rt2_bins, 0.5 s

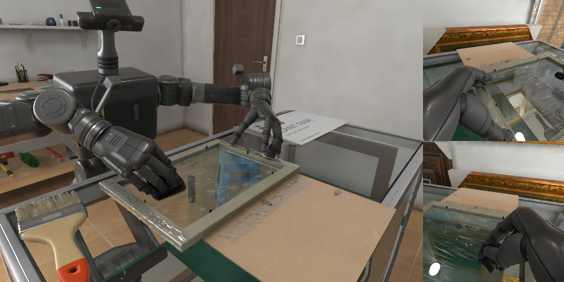R 522 -142 41, 22 59 -78, 97 -5 23, 6, tips 16 34 125, 20 53 126, 6 56 127, -12 52 120, -27 49 109. L 528 103 36, -1 -69 -73, -97 17 -15, 96, tips 16 7 123, 21 -106 124, 4 -106 125, -13 -107 122, -28 -104 102. Camera 904 -424 296, -64 67 -36, 72 70 1

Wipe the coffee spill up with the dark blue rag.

0 128 128 130 128 128 128 255 128 128 128 128 129 129 128 128 128 128 129 129 128 128 128 128 128 128 128 128 128 0 128 128 128 128 128 128 128 128 128 128 128 128 128 128 128
